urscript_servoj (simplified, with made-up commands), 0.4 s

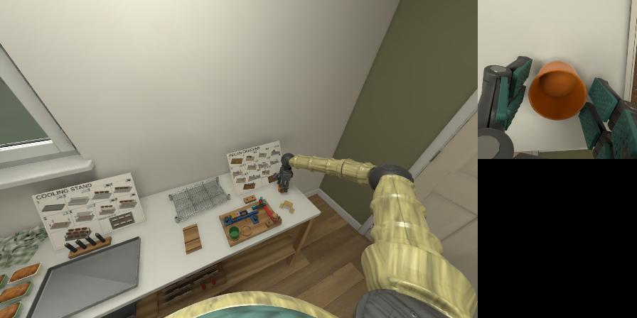R joints 77 59 78 76 88 66 -56, 788 -549 45, 0 -1 -100, 96 -27 0, 65. Torso joints 821. Base. Camera 134 -27 864, 77 -24 -60, -30 -95 0
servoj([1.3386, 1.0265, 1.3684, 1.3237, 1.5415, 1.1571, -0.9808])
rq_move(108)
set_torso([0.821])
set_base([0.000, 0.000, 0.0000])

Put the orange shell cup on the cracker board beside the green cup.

servoj([1.3382, 1.0259, 1.3685, 1.3210, 1.5431, 1.1570, -0.9833])
rq_move(140)
set_base([0.000, 0.000, -0.0002])
